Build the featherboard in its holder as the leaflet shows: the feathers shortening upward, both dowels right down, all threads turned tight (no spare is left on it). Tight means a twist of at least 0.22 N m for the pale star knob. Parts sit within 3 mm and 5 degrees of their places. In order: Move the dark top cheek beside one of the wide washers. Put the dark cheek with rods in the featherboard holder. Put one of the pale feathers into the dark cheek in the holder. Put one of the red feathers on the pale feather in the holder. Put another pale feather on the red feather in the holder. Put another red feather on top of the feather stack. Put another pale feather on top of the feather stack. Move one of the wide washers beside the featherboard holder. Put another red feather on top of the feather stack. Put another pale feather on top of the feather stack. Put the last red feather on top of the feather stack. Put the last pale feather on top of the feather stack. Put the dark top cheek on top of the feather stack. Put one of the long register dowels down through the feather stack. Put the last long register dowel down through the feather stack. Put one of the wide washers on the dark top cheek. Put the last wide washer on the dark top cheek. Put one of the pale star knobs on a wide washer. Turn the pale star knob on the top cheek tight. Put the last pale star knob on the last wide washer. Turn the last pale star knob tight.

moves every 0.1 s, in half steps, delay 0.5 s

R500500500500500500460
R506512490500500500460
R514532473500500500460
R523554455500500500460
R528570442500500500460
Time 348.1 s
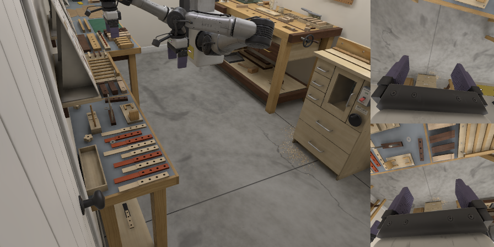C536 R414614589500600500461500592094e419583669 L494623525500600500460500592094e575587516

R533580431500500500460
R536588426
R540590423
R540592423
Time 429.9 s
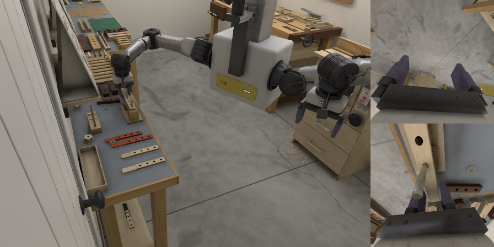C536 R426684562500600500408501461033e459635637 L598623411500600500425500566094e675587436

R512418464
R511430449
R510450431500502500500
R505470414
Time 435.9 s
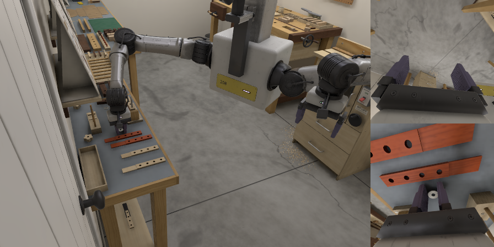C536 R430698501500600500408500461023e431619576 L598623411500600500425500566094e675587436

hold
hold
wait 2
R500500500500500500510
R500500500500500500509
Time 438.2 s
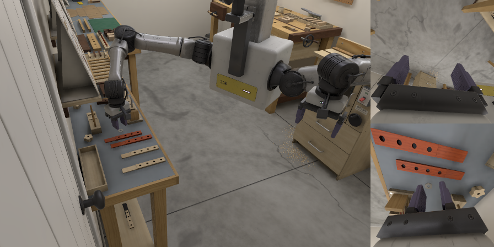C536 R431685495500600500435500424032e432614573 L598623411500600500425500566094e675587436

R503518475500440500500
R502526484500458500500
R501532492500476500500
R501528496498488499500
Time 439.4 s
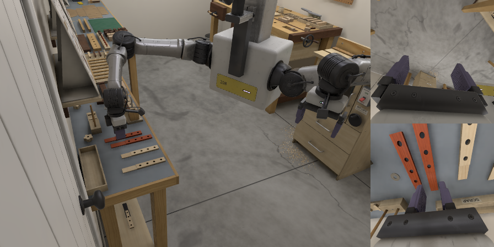C536 R434686479500600500539500408032e433616557 L598623411500600500425500566094e675587436

R496564499
R498570499502500501500
R500548500
R500526500
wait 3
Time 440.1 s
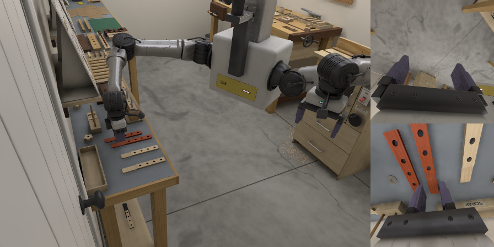C536 R433692479501600500539500408032e432619556 L598623411500600500425500566094e675587436

R500500500500500500468
hold
hold
hold
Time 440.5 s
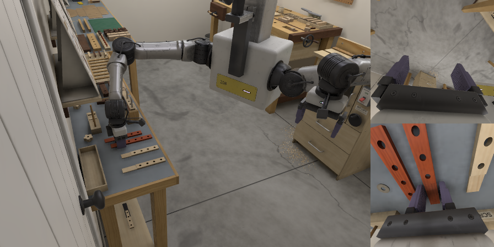C536 R433699479500600500539500408032e432623555 L598623411500600500425500566094e675587436

hold
hold
R499490502500502500500
R500472506500504500500
R498456523500512500500e498470527
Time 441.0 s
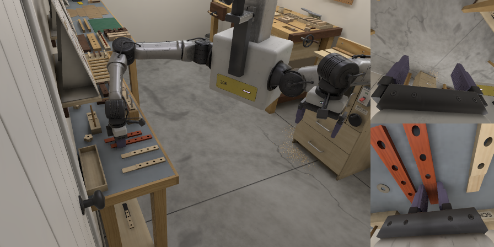C536 R433699479500600500539500408024e432623555 L598623411500600500425500566094e675587436

R497448546500524500500
R496438571500540500500
R496428593500552500500
R493422607501558498500
R492420615501562498500
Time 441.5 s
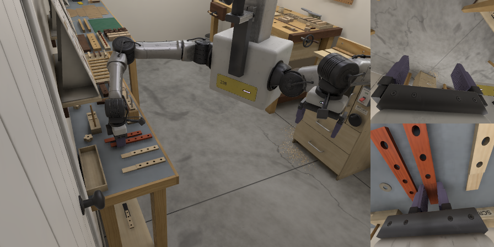C536 R433698479500600500538500407023e432621556 L598623411500600500425500566094e675587436

R492422619501562498500
R493424624503562499500
R491434627503566499500
R490446631500570500500
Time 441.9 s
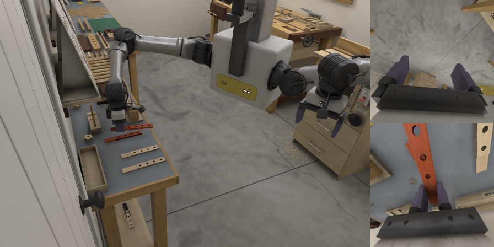C536 R433684493499600500513500401023e432615571 L598623411500600500425500566094e675587436

R489464633500576500500
R489482633501580498500
R491502617503574499500
R494518594503560499500
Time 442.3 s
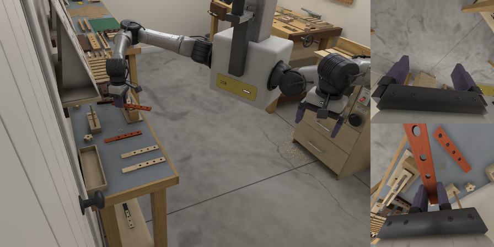C536 R431668516500600500470500405023e436613598 L598623411500600500425500566094e675587436

R495528562503542499500
R495532535500524500500
R497526514500510500500e513518511
R500514504
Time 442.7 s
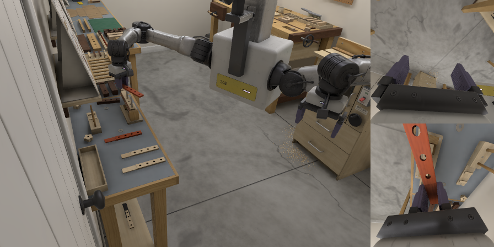C536 R429660543500600499426499433023e447623623 L598623411500600500425500566094e675587436

hold
hold
hold
hold
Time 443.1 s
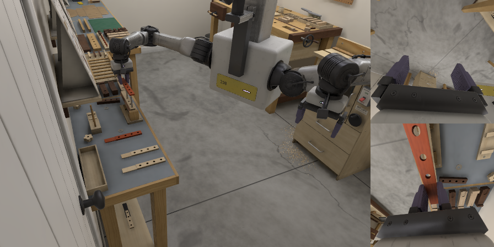C536 R428664557500600500409500459023e455631633 L598623411500600500425500566094e675587436

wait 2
R499502497
R499504497
R501508498
R500508500
R500510500
R500508500
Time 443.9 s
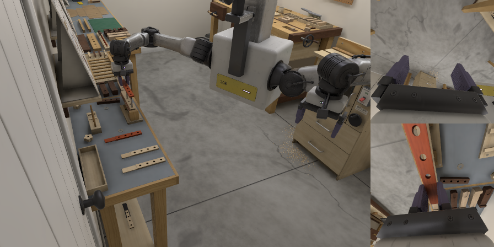C536 R428666558500600500408500461023e456632634 L598623411500600500425500566094e675587436

R500506500
hold
hold
hold
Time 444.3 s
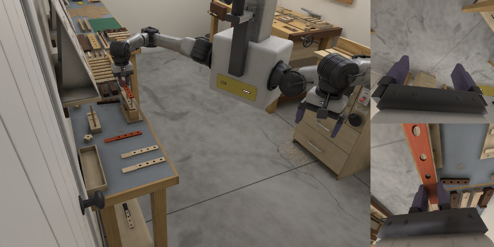C536 R428667558500600500408500461023e455632634 L598623411500600500425500566094e675587436

R500520500
R500540500
R502554501
R500552500
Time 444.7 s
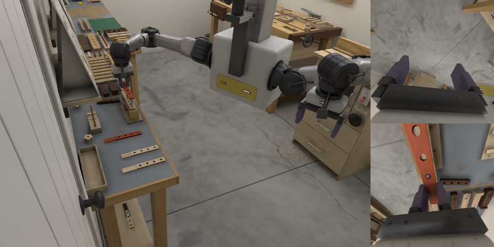C536 R428669558500600500408500461023e456632634 L598623411500600500425500566094e675587436

R500542500
R500528500
R500514500
hold
